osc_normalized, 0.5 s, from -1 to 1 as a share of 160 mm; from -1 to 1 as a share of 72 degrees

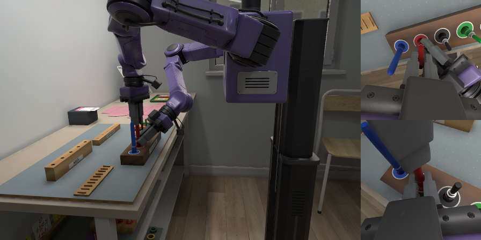R 422 54 868, 64 51 -58, 62 -79 0, 14. L 429 60 942, 0 0 -100, -45 -89 0, 12. Base. Camera 158 915 1183, 13 -96 -26, -99 -13 -3

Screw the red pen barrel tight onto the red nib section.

[0.000, 0.000, 0.000, 0.000, 0.000, 0.000, 0.99, 0.000, 0.000, 0.000, 0.001, 0.000, -0.400, 0.86, 0.000, 0.000, 0.000]
